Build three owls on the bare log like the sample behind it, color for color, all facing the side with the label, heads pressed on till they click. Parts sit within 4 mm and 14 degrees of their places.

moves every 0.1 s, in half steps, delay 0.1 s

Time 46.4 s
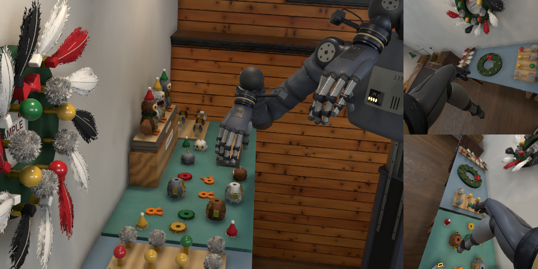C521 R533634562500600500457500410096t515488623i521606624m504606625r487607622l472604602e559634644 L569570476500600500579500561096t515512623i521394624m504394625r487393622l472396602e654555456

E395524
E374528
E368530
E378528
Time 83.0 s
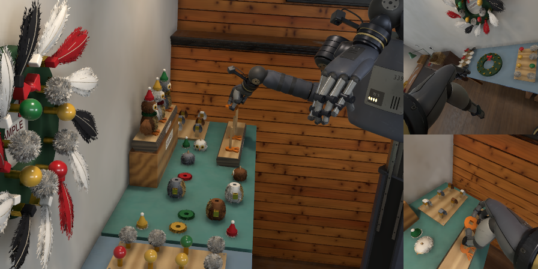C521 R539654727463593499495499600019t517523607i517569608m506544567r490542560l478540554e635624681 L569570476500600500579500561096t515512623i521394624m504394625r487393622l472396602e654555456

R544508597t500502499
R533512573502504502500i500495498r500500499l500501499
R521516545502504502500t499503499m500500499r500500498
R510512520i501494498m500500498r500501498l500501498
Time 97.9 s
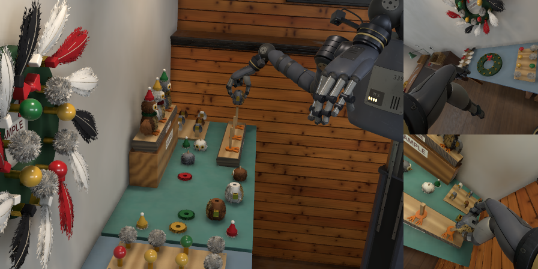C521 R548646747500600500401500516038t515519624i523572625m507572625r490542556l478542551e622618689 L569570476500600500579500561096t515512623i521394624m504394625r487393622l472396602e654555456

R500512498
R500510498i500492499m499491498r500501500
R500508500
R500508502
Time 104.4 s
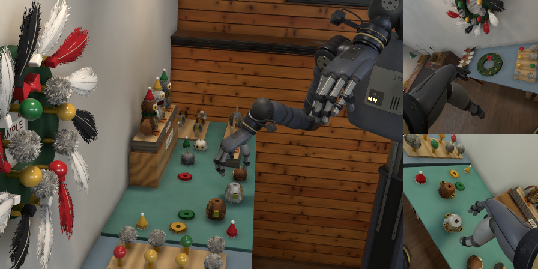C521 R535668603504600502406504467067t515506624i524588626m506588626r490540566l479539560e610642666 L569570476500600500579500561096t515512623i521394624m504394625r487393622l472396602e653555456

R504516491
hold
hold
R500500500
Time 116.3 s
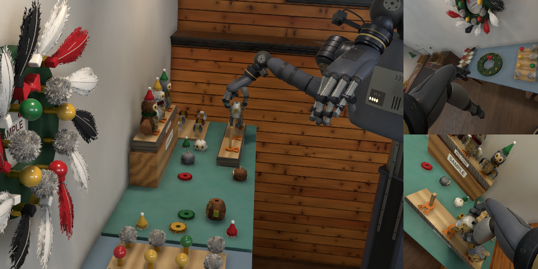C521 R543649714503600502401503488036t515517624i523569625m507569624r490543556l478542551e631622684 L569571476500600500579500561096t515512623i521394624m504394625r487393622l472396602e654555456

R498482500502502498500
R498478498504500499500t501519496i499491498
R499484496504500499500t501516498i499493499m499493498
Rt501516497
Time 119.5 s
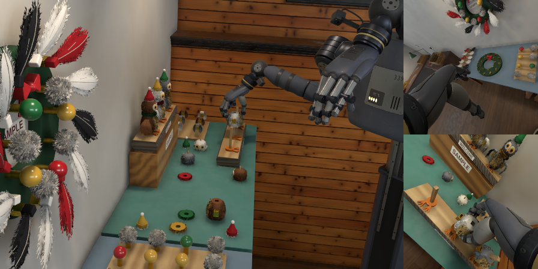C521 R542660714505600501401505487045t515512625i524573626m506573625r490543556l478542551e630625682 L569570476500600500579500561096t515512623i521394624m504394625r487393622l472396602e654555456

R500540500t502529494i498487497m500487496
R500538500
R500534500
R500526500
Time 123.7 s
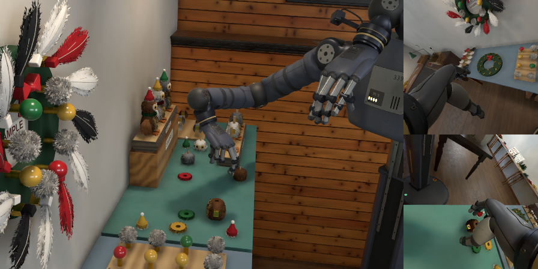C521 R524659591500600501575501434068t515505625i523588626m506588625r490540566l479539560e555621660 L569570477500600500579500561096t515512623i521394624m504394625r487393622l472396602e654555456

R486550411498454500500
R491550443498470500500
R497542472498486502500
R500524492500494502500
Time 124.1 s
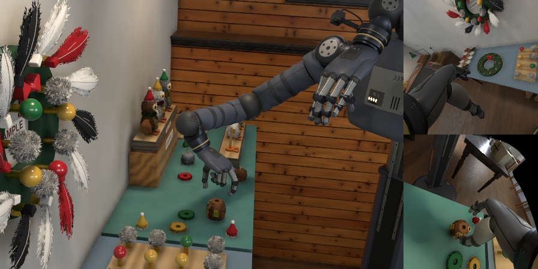C521 R521669572501600500593499462068t515505625i523588626m506588625r490540566l479539560e546623636 L569571476500600500579500561096t515512623i521394624m504394625r487393622l472396602e654555456

R500508500
hold
hold
R500514500498502500500t500502500i500498500m500497500
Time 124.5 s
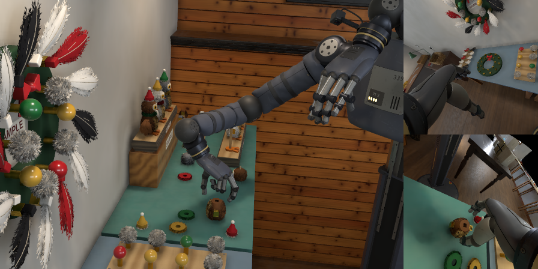C521 R520672571500600501594500465068t515505625i523588626m506588625r490540566l479539560e546624634 L569570477500600500579500561096t515512623i521394624m504394625r487393622l472396602e654555456

R500530502t500503500i500496500m500495500
R500542502m500495500
R500544500t500503500i500496500m500495500
R500534500t500503500i500496500m500495500
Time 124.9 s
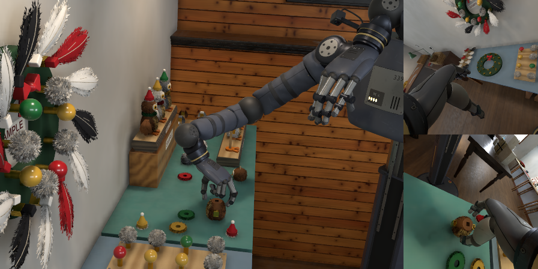C521 R520678571500600500593500464061t515508625i523585626m506584625r490540566l479539560e548625634 L569570476500600500579500561096t515512623i521394624m504394625r487393622l472396602e654555456

R500520500t500503500i500496500m500495500
Rt499503500i500495500m500495500
Rt499503500i500495500m500495500
Rt500504500i500495500m500495500
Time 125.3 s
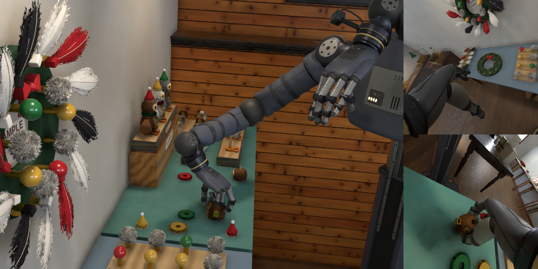C521 R520683571500600500593500464053t515511625i523580626m506578625r490540566l479539560e548627633 L569571476500600500579500561096t515512623i521394624m504394625r487393622l472396602e654555456

R500500500i500494500m500499500
Rt500499500i500494500
Rt500505499i500498499m500497499
Rt501514498i500495499m500493498r500500498l500501498
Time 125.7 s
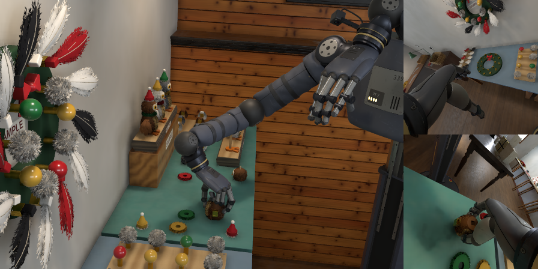C521 R520683571500600500593500464048t515511625i524575626m506575626r490540566l479539560e548627633 L569570476500600500579500561096t515512623i521394624m504394625r487393622l472396602e654555456

Rt502523496i499492498m500490497r500500497l500500497
R500496500t502522496i499490498m500490497r500500497l501500497
R500480502t501522496i499488498m499488497r500500497l501501497
R502460508500506500500i499487498m499488497r500500497l501501498
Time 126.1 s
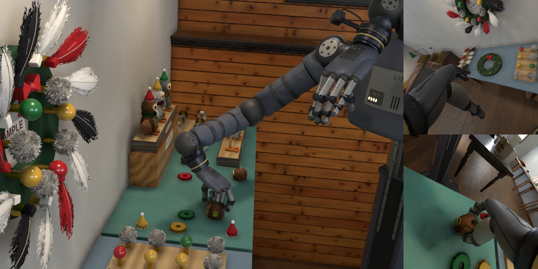C521 R520683571500600500593500464043t515515624i524574625m506573625r490540563l479539557e548627633 L569570476500600500579500561096t515512623i521394624m504394625r487393622l472396602e654555456

R505440526500522500500i499488498r500500497l500500498
R508426549500540500500t501521496i499490498r500500497l500500498
R509428567500554500500
R511440577500562498500r500501497l500501498
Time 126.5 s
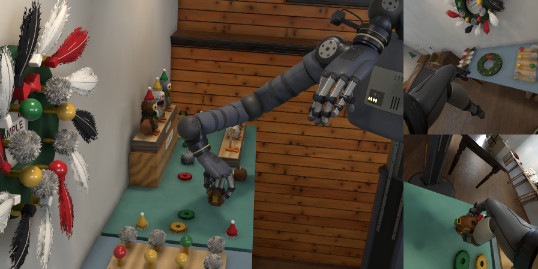C521 R521671576499600500586501450039t515517624i524571625m506571625r490540560l479540554e550624644 L569571476500600500579500561096t515512623i521394624m504394625r487393622l472396602e654555456

R514452579500566498500
R514458579500566500500
R513464575500564500500r499501499l500501499e565458603
R512468573500562500500e579482580
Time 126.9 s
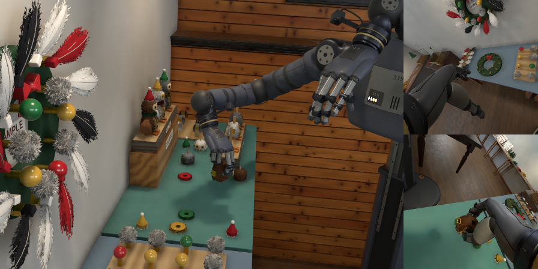C521 R524660594499600500553500415038t515518624i523571625m506570625r490541557l479541552e560616670 L569570477500600500579500561096t515512623i521394624m504394625r487393622l472396602e654555456

R513472575500562498500e592500563
R512474579502564498500i499491498r500502499e600510550
R512476581502566500500
R512478581502566500500
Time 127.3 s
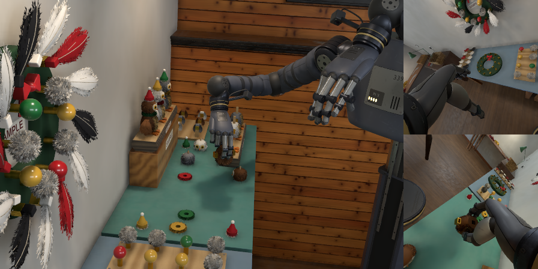C521 R526653610500600500508500400037t515518624i523571625m506570625r490542556l478542551e579615685 L569570476500600500579500561096t515512623i521394624m504394625r487393622l472396602e654555456

R512480581502566500500
R512482579502566500500
R510482580502566500500
R512484579502566500500
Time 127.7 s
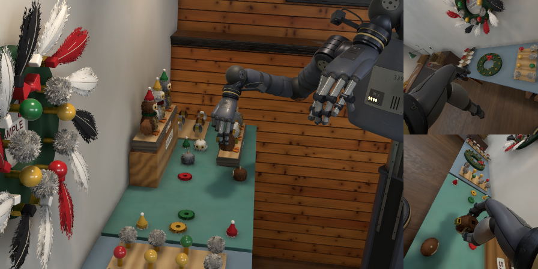C521 R529648627500600500459500409037t515518624i523571625m506570625r490543556l478542551e602620689 L569570476500600500579500561096t515512623i521394624m504394625r487393622l472396602e654555456

R512486579502566500500
R511488577502566498500
R511488577502566498500
R513490577500566500500
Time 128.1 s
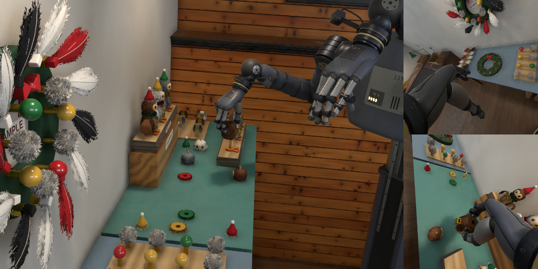C521 R532644644500600501420501440037t515518624i523571625m506570625r490543556l478542551e619622686 L569570476500600500579500561096t515512623i521394624m504394625r487393622l472396602e654555456

R511492577500566500500
R511494577502564500500
R511496577502564500500
R511498577500566498500
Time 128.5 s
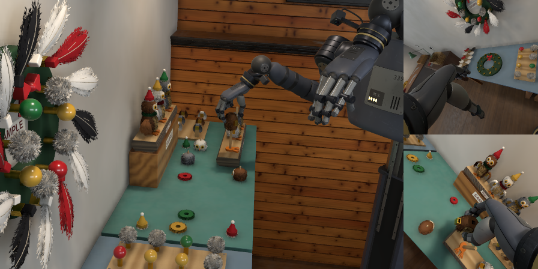C521 R535642664501600500400501492037t515518624i523571625m506570625r490543556l478542551e630626681 L569570476500600500579500561096t515512623i521394624m504394625r487393622l472396602e654555456

R511502575500564498500
R510506569502558500500
R509514553502544500500
R505520534500528500500
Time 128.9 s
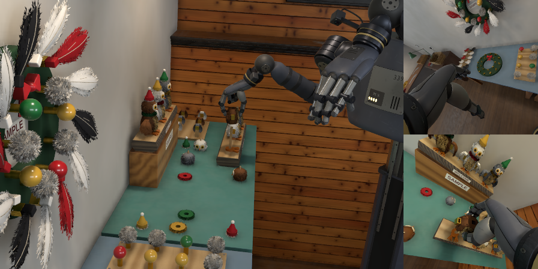C521 R537643678501600500406501533037t515518624i523571625m506570625r490543556l478542551e631628678 L569570476500600500579500561096t515512623i521394624m504394625r487393622l472396602e654555456

R503514516500514498500
hold
R500500500502500500500
hold
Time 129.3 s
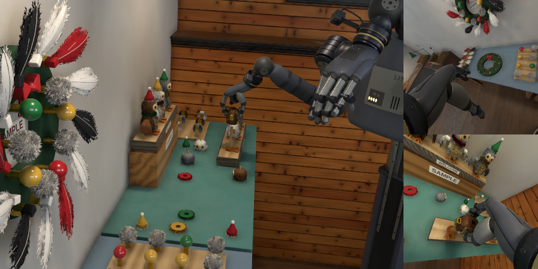C521 R538645683502600499411502545037t515518624i523571625m506570625r490543556l478542551e632630676 L569570476500600500579500561096t515512623i521394624m504394625r487393622l472396602e654555456

hold
hold
R500504500t500518497m500491497
R500510500500498500500
R498512500
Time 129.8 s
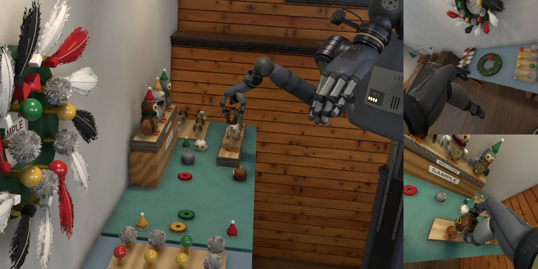C521 R537646683502600500411501545037t515518624i523571625m506570625r490543556l478542551e632630676 L569570476500600500579500561096t515512623i521394624m504394625r487393622l472396602e654555456

R498510500500498500500
R500510500
R500510500
R500508500
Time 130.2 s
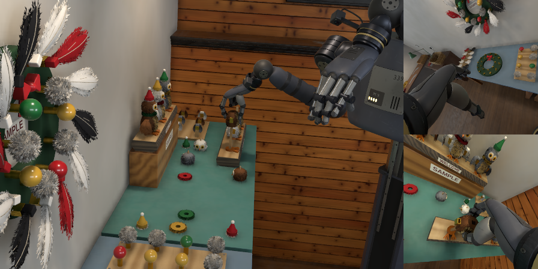C521 R537648683502600500410501544037t514518624i523571625m506570625r490543556l478542551e633631675 L569570476500600500579500561096t515512623i521394624m504394625r487393622l472396602e654555456

R500508500
R500508500
R502508500
R502510500
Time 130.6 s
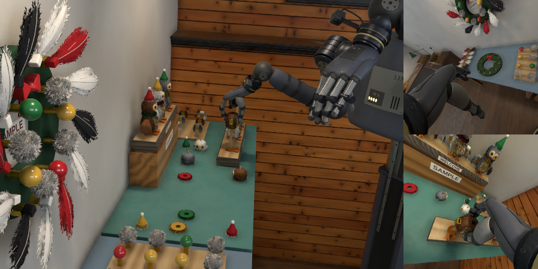C521 R537650683501600500410501544037t514518624i523571625m506570625r490543556l478542551e633631675 L569570476500600500579500561096t515512623i521394624m504394625r487393622l472396602e654555456

R502514500
hold
Rt502520496
hold
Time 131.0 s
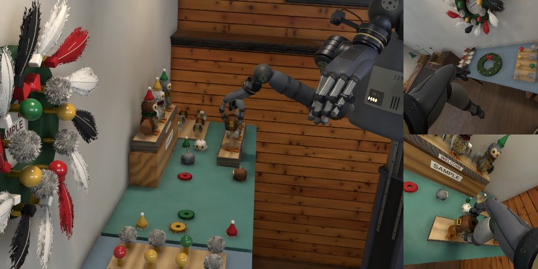C521 R537652683502600500410501544039t514517624i523571625m506571625r490543556l478542551e634632674 L569571477500600500579500561096t515512623i521394624m504394625r487393622l472396602e654555456

hold
R500514500
R500528500
R500534500
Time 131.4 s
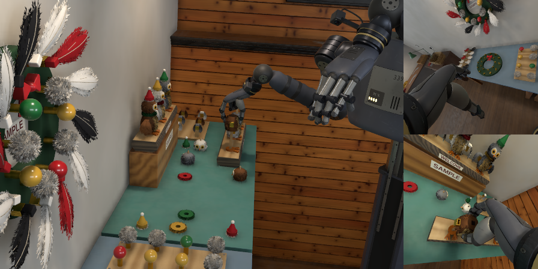C521 R537653683502600500410501544042t514515624i524572625m506572625r490543556l478542551e634632673 L569570476500600500579500561096t515512623i521394624m504394625r487393622l472396602e654555456

R500536500
R500536500
R500536498t503523496
R502538500
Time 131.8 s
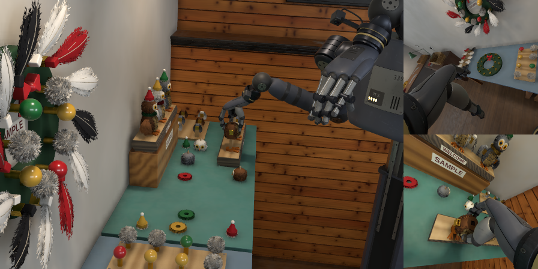C521 R537662683502600500410501544044t514514624i524573625m506573625r490543556l478542551e636634669 L569570476500600500579500561096t515512623i521394624m504394625r487393622l472396602e654555456

R502538500
R500534498
R500530498
R500518498
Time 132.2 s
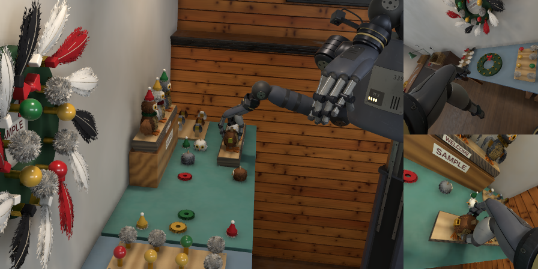C521 R537670683502600500410501544045t515513624i524574625m506573625r490543556l478542551e637636666 L569570476500600500579500561096t515512623i521394624m504394625r487393622l472396602e654555456

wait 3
R500498500t501512499i499494499m500494499
Rt500499500i500499500m500499500
Rt500499500i500502500m500501500
Rt500498500i500503500m500503500
Rt500497500i500504500m500504500
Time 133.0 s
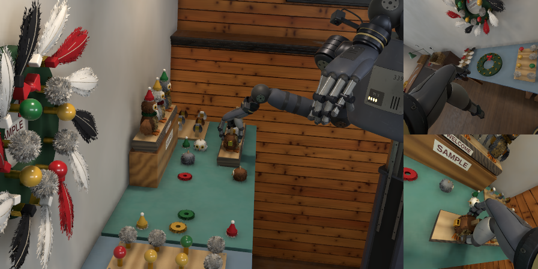C521 R537671683502600500410501544048t514511625i524575626m506574626r490543556l478542551e638636666 L569570476500600500579500561096t515512623i521394624m504394625r487393622l472396602e654555456

R500496500t501494500i500509500m500510500r500499502l500499501
R500486500i500509500m500511500r500497503l500499504
R500472500t500498500r500499505l500499503
R500450500t500501500m500503500r500499503l501499505
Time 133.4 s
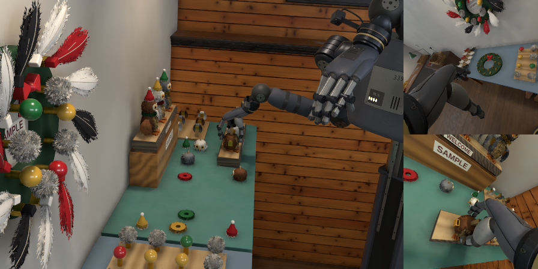C521 R537670683502600500410501544063t515506625i524584626m506584626r490542558l478541553e637636666 L569570476500600500579500561096t515512623i521394624m504394625r487393622l472396602e654555456

R500432500r500500502l500500503
R500416500r500500502l500500503
R500406500r500500502
R500422500r500500502
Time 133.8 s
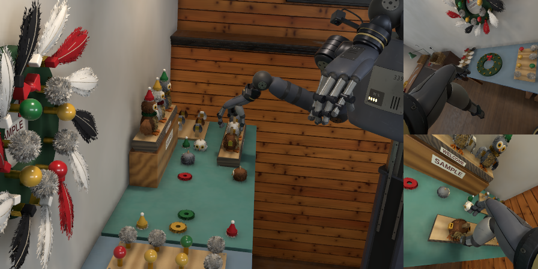C521 R537656683501600500410501544064t515507625i524586626m506587626r490541562l478540557e635633672 L569570476500600500579500561096t515512623i521394624m504394625r487393622l472396602e654555456

R500448500r500500502l501500501
R500474500r500500502
Rr500500502
Rl500499501
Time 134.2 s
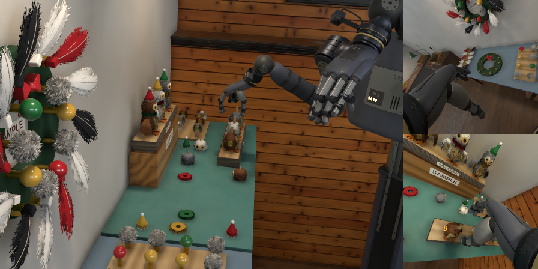C521 R537643683501600500410501544064t515507625i524586626m506587626r490541564l478540559e631630677 L569570476500600500579500561096t515512623i521394624m504394625r487393622l472396602e654555456

Rr500499501
R500498498500498500500
R492486491500494500500
R482472481500488500500
R464464454500474500500
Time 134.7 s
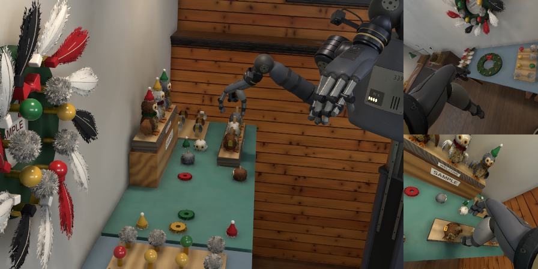C521 R537642682502600500409501542064t515507625i524586626m506587626r490540566l478539560e630629678 L569570476500600500579500561096t515512623i521394624m504394625r487393622l472396602e654555456

R449464429500460500500
R445470409500450500500e433478534
R450478400500444500500
R460484392498440502500
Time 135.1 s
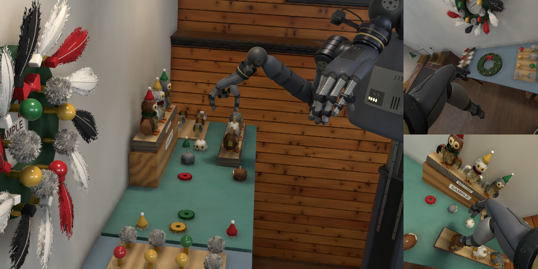C521 R527635668502600501401501516064t515507625i524586626m506587626r490540566l478539560e617626684 L569570476500600500579500561096t515512623i521394624m504394625r487393622l472396602e654555456

R470490388498438502500
R479494384498438500500
R489498382498438500500
R499504382498440500500
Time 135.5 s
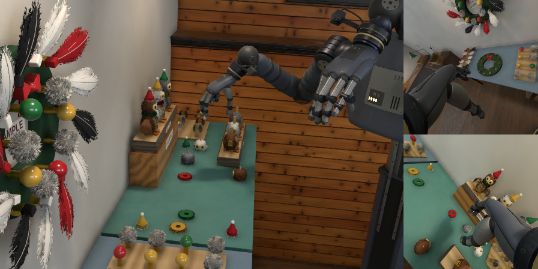C521 R520632640501600501406501465064t515507625i524586626m506587626r490540566l478539560e599620688 L569570476500600500579500561096t515512623i521394624m504394625r487393622l472396602e654555456

R510510384498440500500
R519516390496444501500
R525522401496452501500
R522528428498466500500
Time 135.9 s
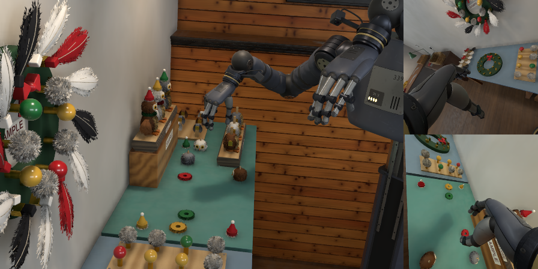C521 R521634619501600501426501432064t515507625i524586626m506587626r490540566l478539560e589617688 L569570476500600500579500561096t515512623i521394624m504394625r487393622l472396602e654555456

R518528458498480500500
R509518482496490501500
hold
hold
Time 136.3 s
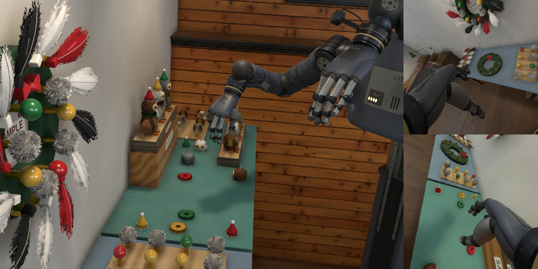C521 R525639608500600500440500420064t515507625i524586626m506587626r490540566l478539560e585616687 L569571476500600500579500561096t515512623i521394624m504394625r487393622l472396602e654555456

R502500500
hold
R500500500 B500500497
B500500492
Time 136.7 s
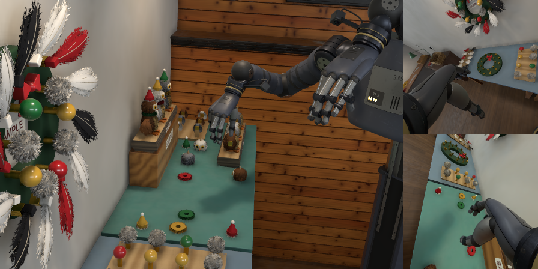C521 R525639608500600500440500420064t515507625i524586626m506587626r490540566l478539560e586616687 L569570476500600500579500561096t515512623i521394624m504394625r487393622l472396602e654555456

B500500486
B500500480
R500500502 L498500502 B500500474
B500500468
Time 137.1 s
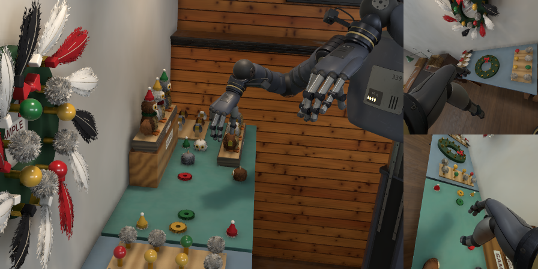C521 R526639614500600500436500423064t515507625i524586626m506587626r490540566l478539560e589616690 L564570481500600500582500557096t515512623i521394624m504394625r487393622l472396602e649555456

B500500463
B500500459
R501500502 B500500454
B500500449
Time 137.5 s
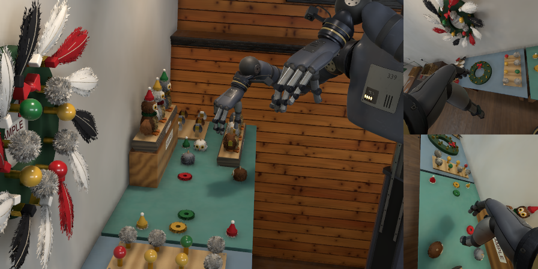C521 R530639630500600500428500431064t515507625i524586626m506587626r490540566l478539560e601617696 L552571493500600500588500547096t515512623i521394624m504394625r487393622l472396602e634555458

B500500444
L499500503 B500500440
B500500436
B500500432
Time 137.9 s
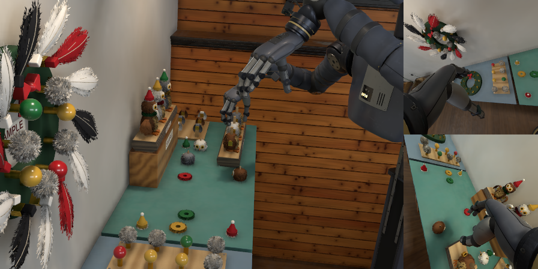C521 R540639651500600500417500445064t515507625i524586626m506587626r490540566l478539560e620617704 L537571513500600500595500531096t515512623i521394624m504394625r487393622l472396602e613555464

R501500502 B500500428
B500500426
R501500502500502500500 B500500423
B500500421
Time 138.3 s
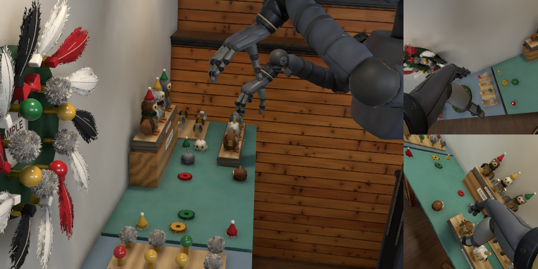C521 R556640676500600500407500464064t515507625i524586626m506587626r490540566l478539560e646617710 L523571541500600500600500510096t515512623i521394624m504394625r487393622l472396602e587555476

B500500419
L502498501 B500500417
B500500416
B500500415
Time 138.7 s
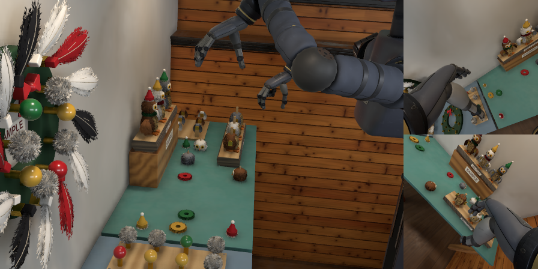C521 R582640698500600500401500489064t515507625i524586626m506587626r490540566l478539560e677617709 L516571576500600500599500485096t515512623i521394624m504394625r487393622l472396602e562555497

B500500414
B500500414
L500500500 B500500415
B500500416
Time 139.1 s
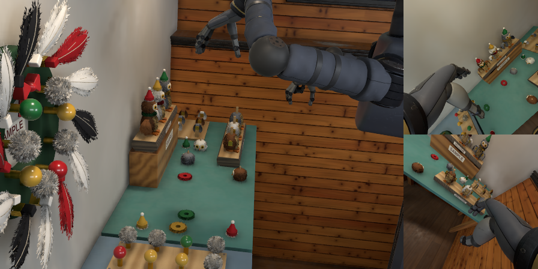C521 R613640714500600500401500515064t515507625i524586626m506587626r490540566l478539560e707617700 L518570613500600500592500460096t515512623i521394624m504394625r487393622l472396602e542555525

B500500417
B500500419
B500500421
B500500423
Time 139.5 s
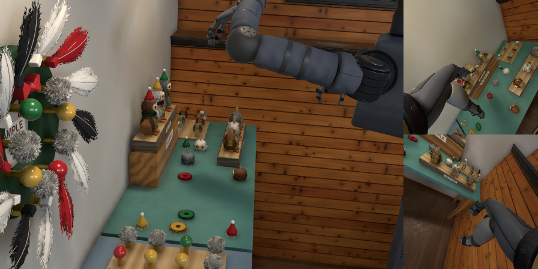C521 R646640722500600500408500539064t515507625i524586626m506587626r490540566l478539560e734617684 L528571647500600500579500438096t515512623i521394624m504394625r487393622l472396602e530555556

B500500425
L500500498 B500500428
B500500432
B500500437
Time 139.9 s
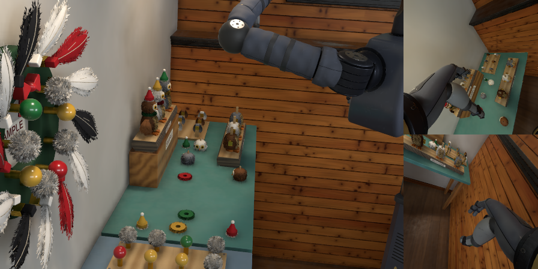C521 R679640720499600500421500561064t515507625i524586626m506587626r490540566l478539560e757617659 L547571678500600500561500421096t515512623i521394624m504394625r487393622l472396602e526555593

B500500441
R498500499 B500500444
B500500448
L499500498 B500500454
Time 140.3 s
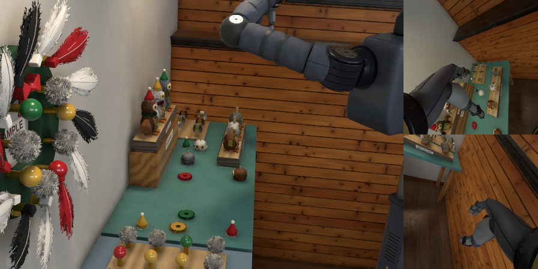C521 R699640715500600500431500573064t515507625i524586626m506587626r490540566l478539560e766617645 L562571693500600500548500412096t515512623i521394624m504394625r487393622l472396602e528555611

B500500459
B500500464
R498498501 L497500499 B500500469
B500500475
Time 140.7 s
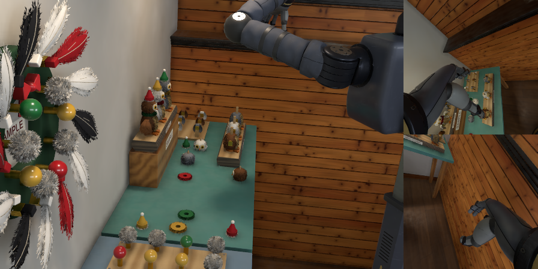C521 R714640710500600500440500580064t515507625i524586626m506587626r490540566l478539560e773617631 L576571704500600500537500407096t515512623i521394624m504394625r487393622l472396602e532555627

L497500499 B500500481
B500500486
R497500499499498498500 B500500492
hold
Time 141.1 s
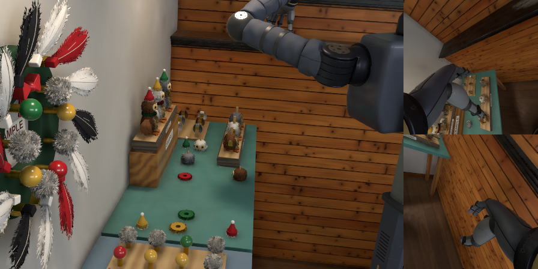C521 R721639706500600500445500583064t515507625i524586626m506587626r490540566l478539560e775617624 L582571708500600500532500405096t515512623i521394624m504394625r487393622l472396602e534555635

R498500501500500500500 L499500498 B502500506
B505500516
B508500526
L494500501 B510500535
